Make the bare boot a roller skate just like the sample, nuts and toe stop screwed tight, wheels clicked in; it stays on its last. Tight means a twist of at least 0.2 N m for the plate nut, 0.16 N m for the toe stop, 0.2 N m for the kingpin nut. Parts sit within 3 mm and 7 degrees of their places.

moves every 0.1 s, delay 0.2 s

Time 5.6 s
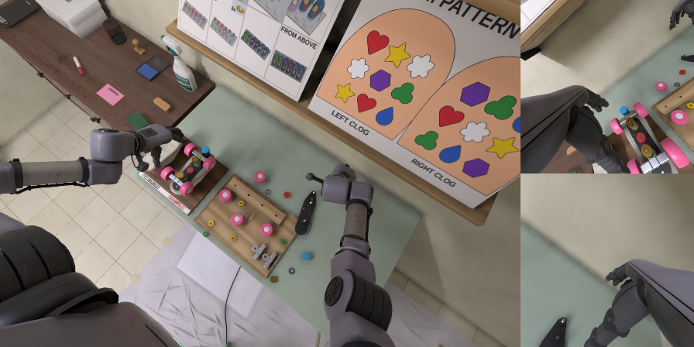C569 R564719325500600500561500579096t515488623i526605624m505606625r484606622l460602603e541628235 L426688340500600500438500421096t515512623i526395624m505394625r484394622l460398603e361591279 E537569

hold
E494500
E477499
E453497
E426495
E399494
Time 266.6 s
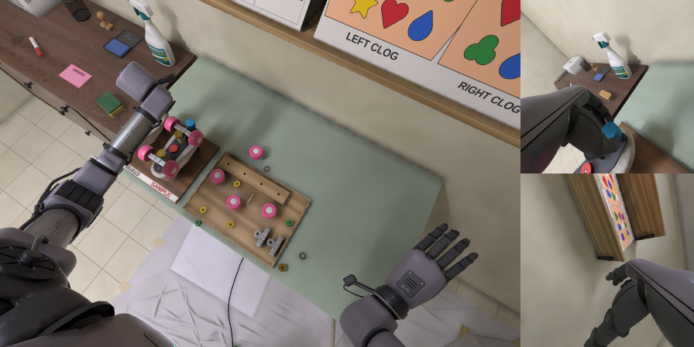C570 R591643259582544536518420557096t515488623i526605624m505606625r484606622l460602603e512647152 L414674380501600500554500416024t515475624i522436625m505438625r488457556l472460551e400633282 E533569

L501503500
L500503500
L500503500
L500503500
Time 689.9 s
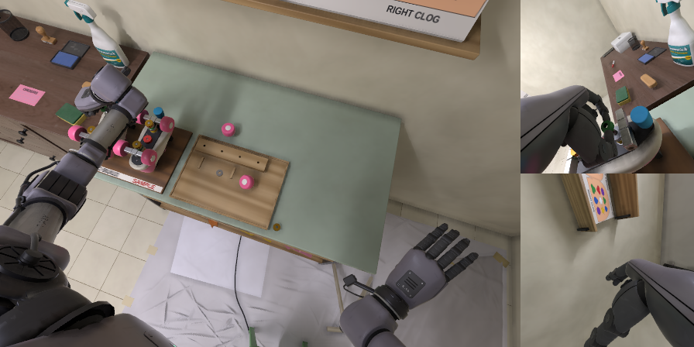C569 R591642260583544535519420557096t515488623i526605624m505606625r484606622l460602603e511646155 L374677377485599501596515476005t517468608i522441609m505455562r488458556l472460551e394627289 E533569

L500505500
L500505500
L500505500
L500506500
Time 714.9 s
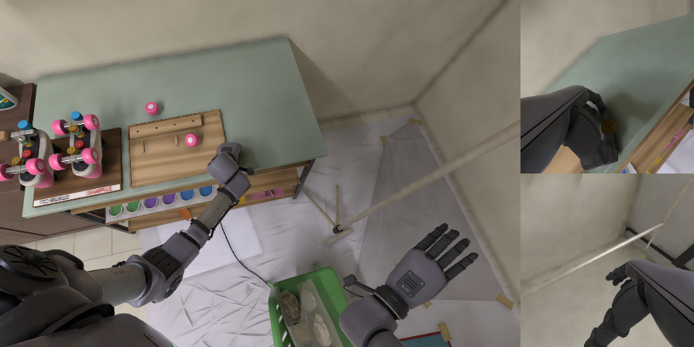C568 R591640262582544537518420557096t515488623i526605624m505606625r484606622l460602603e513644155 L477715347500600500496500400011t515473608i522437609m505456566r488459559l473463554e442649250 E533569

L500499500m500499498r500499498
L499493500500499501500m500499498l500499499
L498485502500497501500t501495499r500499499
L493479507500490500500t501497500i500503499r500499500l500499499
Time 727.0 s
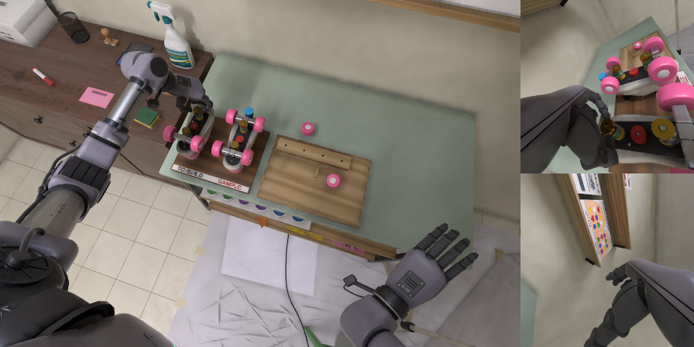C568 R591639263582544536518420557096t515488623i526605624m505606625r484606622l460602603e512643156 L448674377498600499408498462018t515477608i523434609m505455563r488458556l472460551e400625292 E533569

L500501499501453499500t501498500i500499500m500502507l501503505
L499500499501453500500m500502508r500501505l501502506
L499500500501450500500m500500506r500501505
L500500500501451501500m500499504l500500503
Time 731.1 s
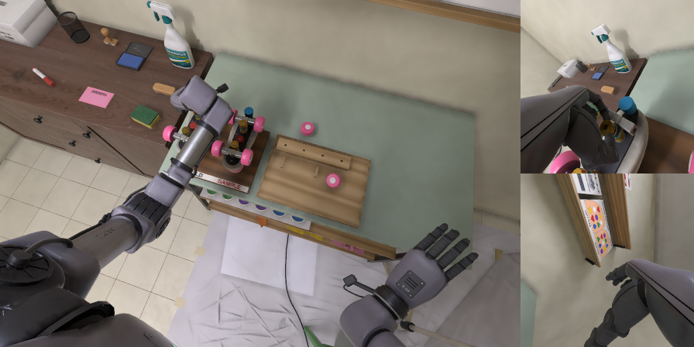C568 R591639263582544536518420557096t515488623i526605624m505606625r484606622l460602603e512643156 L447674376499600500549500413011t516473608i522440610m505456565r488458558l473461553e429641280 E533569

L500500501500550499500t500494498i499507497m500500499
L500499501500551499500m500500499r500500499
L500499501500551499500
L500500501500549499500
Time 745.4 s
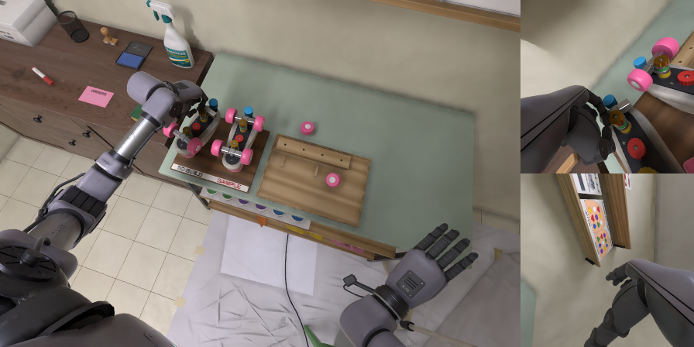C569 R590643261582544537518420557096t515488623i526605624m505606625r484606622l460602603e512647154 L446679374498600500442500419000t516462606i521449606m505455563r488457556l472460551e400635280 E533569

L501501500500498500500t499502502i500497503m500501502r500501502l500501502
L501500499500493499500t499499502i500500502m500502511r500503510l501502509
L501500499499497498500t500497502
L501500499499518499500m500500508
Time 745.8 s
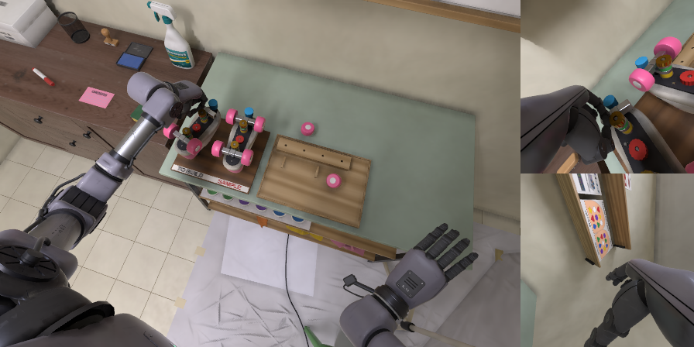C568 R591639263582544536518420557096t515488623i526605624m505606625r484606622l460602603e512643156 L448674377499600500443500418000t516462607i521449608m505456564r488458557l472461552e401632283 E533569

L501500500500537500500t500499499
L500499501501544500500t501496497i500505497m500500499r500499499l500500499
L501499500500546500500t501493496i499508496m500500497r500500497l500500497
L502500499500547500500i499508495r500500497
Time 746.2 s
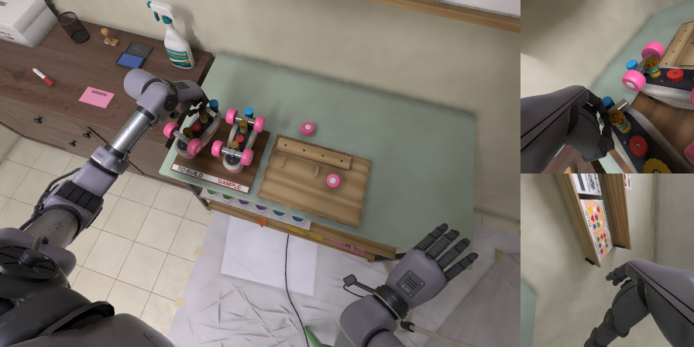C568 R591639263582544536518420557096t515488623i526605624m505606625r484606622l460602603e512643156 L448675377500600500419500441000t515460609i521449610m505457574r489460566l473462560e400626290 E533569

L502500498500550499500t501493497m500500497r500500497l500500498
L501500497500551500500m500500497r500500497l500500498
L500500498500549500500m500500497r500500497l500500498
L501501497499542501500m500500497r500500497l500500498
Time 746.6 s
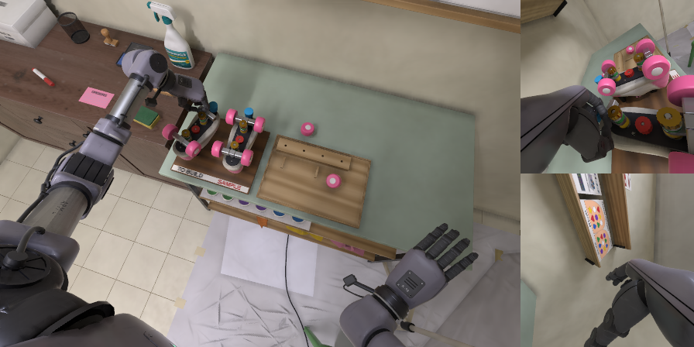C568 R591639263582544536518420557096t515488623i526605624m505606625r484606622l460602603e512643156 L449674377500600501400500509000t515459608i521450609m505457570r489460562l473462557e414619305 E533569

L501503494500537501500m500500497r500499497l500500498
L501503493500527501500m500500497l500499498
L501505492500514502500m500500497r500499498l500499498
Lr500499498l500499498
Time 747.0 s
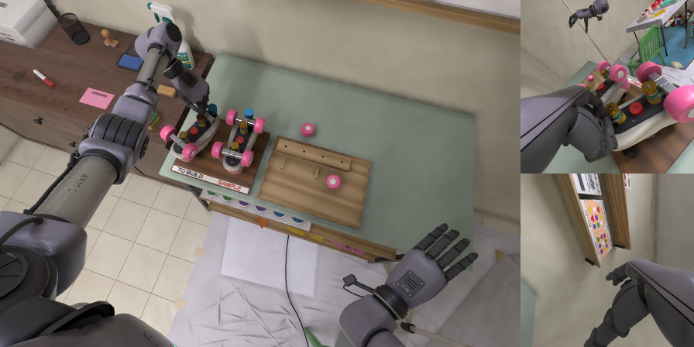C569 R594642261582544537518420557096t515488623i526605624m505606625r484606622l460602603e516646152 L450676373502600500421501562000t516461608i521452609m505456566r488459558l473462554e436608314 E533569

Lm500499498r500499499l500499498
L499508497500500501500r500498499
Lm500499499l500499499
hold
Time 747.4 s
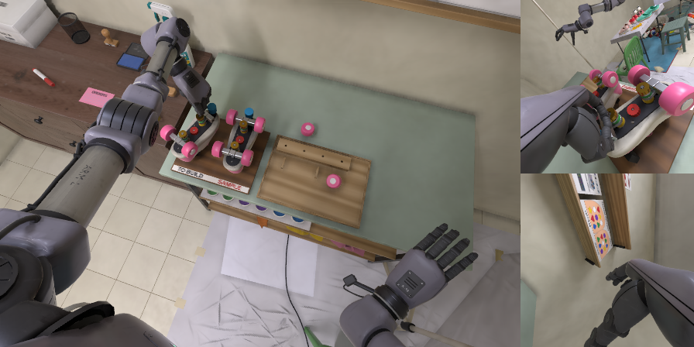C568 R591639263582544536518420557096t515488623i526605624m505606625r484606622l460602603e512643156 L450673377501600500427501569000t515460608i521452608m505456563r488458556l472461551e436604320 E533569

hold
L499505497t502494498i500503498m500500501r500501501l500500501
L499501496t501502500i501494500m500501505r500502504l500501504
L499497497t500512502i501484501m500499507r500503509l501503506
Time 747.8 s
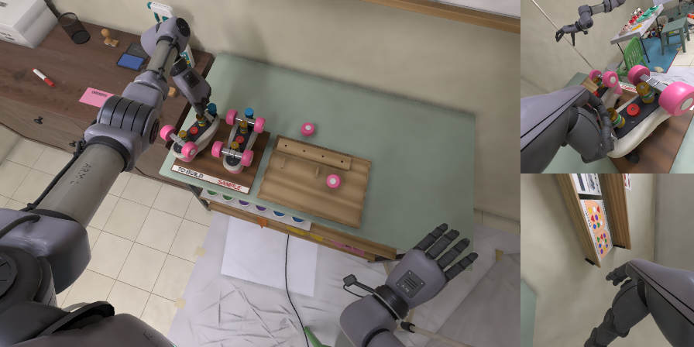C568 R591639263582544536518420557096t515488623i526605624m505606625r484606622l460602603e512643156 L450672377501600499428501569000t515460608i521452608m505455563r488457556l472460551e436604320 E533569

L499494500t500516501i502481501m500501509r500501507l500501505
L499491502m500501507r500501506l500501505
L499491501501496501500
L498496501500479501500
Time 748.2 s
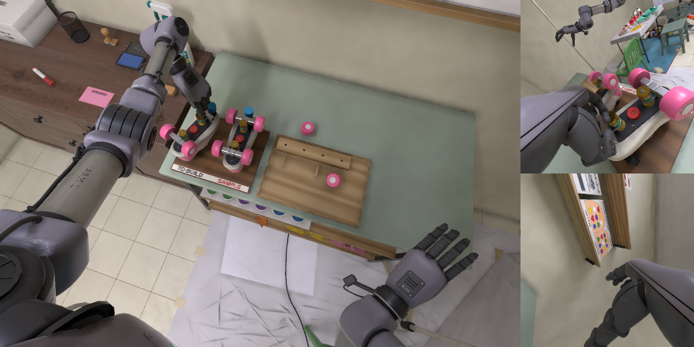C568 R591638263582544536518420557096t515488623i526605624m505606625r484606622l460602603e512643156 L450670376501600500427501569012t515472609i523435609m505456572r489459564l473462557e433607318 E533569

L498499502500461500500
L498500501500453500500
L499500500500451499500
L500500500500450498500
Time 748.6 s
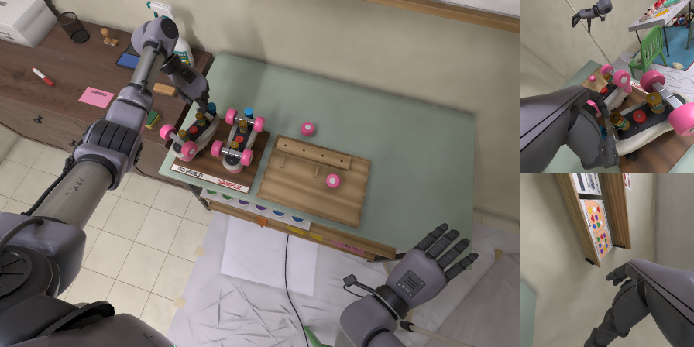C568 R591639263582544536518420557096t515488623i526605624m505606625r484606622l460602603e512643156 L449668377499600500407499536017t515476609i523431609m505457574r489460566l473462559e416618308 E533569

L499500500500451498500
L499500501501452499500
L499501501501454499500
L499501500501454499500
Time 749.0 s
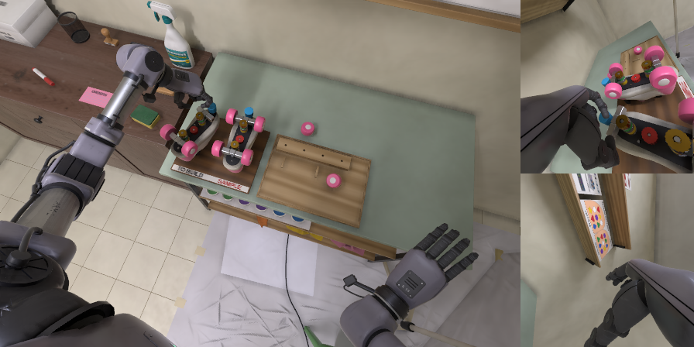C568 R591639263582544536518420557096t515488623i526605624m505606625r484606622l460602603e512643156 L448668377499600499407499463017t515476609i523431609m505457574r489460566l473462559e398623293 E533569

L499500500501453500500
L500500500501451500500
L499500500501451501500
L499500500501449501500
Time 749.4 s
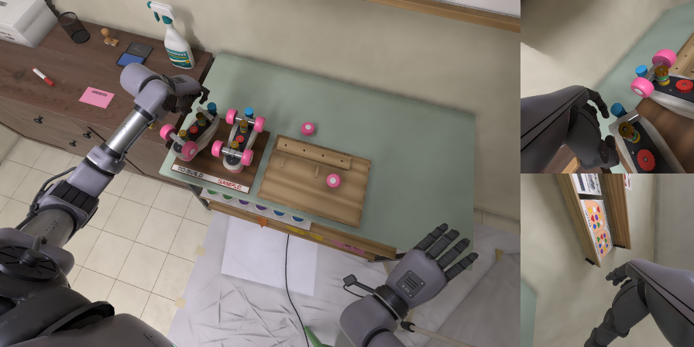C568 R591639263582544536518420557096t515488623i526605624m505606625r484606622l460602603e512643156 L448668376500600499453499412017t515476609i523431609m505457574r489460566l473462559e402632283 E533569

L499500499501449501500
L500501499500450501500
L500500499500450502500
L501500499500449502500
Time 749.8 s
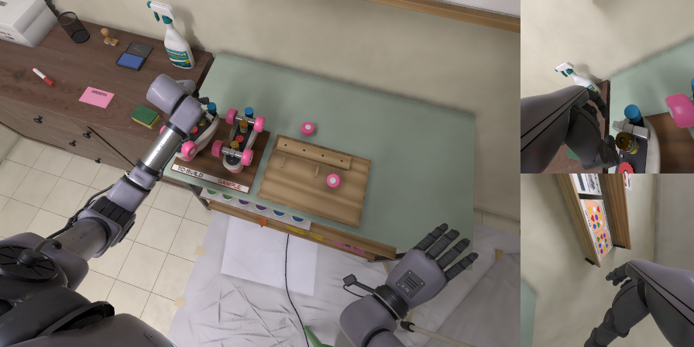C568 R591639263582544536518420557096t515488623i526605624m505606625r484606622l460602603e512643156 L447668376502600500526499403017t515476609i523431609m505457574r489460566l473462559e423640280 E533569

L501500499500449501500
L501499499499450501500
L501499500499454502500
L501499500500470502500
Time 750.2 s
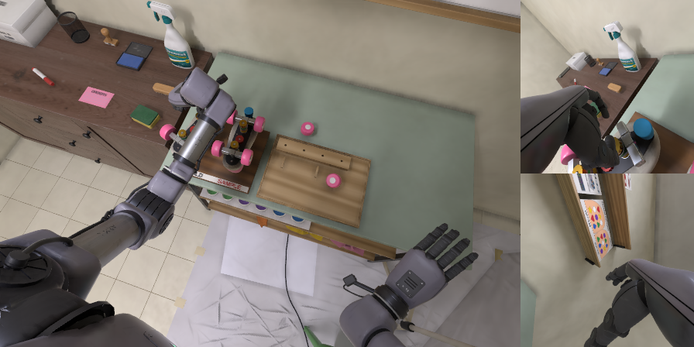C568 R591639263582544536518420557096t515488623i526605624m505606625r484606622l460602603e512643156 L447669375502600500585499448017t515476609i523431609m505457574r489460566l473462559e442636288 E533569

hold
hold
hold
hold
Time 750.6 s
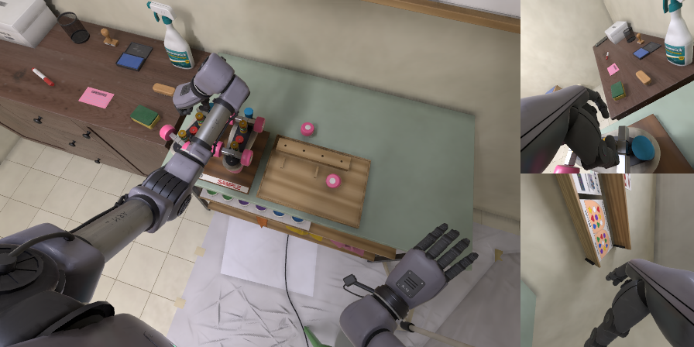C568 R591639263582544536518420557096t515488623i526605624m505606625r484606622l460602603e512643156 L447669375500600500598500481017t515476609i523431609m505457574r489460566l473462559e447633293 E533569

hold
hold
L501500500
hold
hold
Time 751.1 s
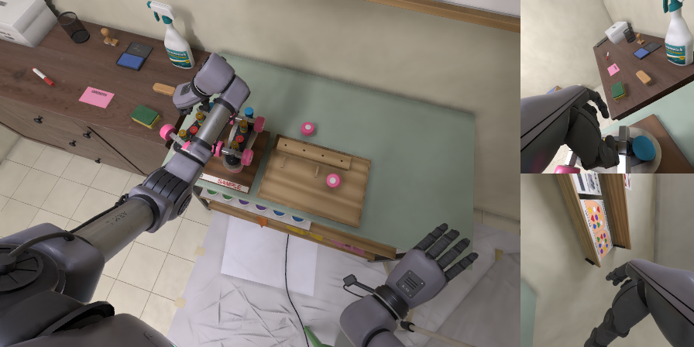C568 R591639263582544536518420557096t515488623i526605624m505606625r484606622l460602603e512643156 L448668375500600500598500480017t515476609i523431609m505457574r489460566l473462559e447633293 E533569

hold
L501501499499502500500
L501501497499505500500
L502502495500508500500
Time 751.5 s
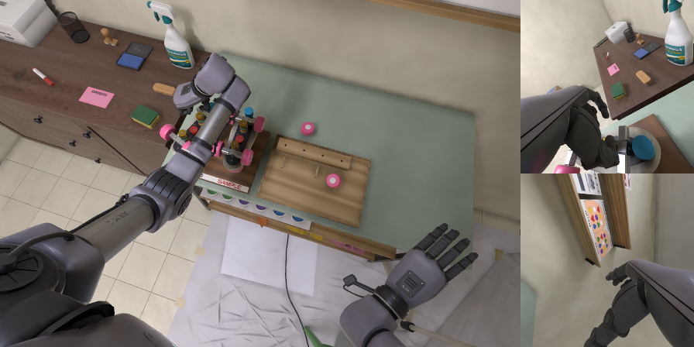C568 R591639263582544536518420557096t515488623i526605624m505606625r484606622l460602603e512643156 L448668375500600500598500479017t515476609i523431609m505457574r489460566l473462559e447633293 E533569

L503503494500511500500
L503504492500513500500
L503503492500513500500
L503504493500511500500
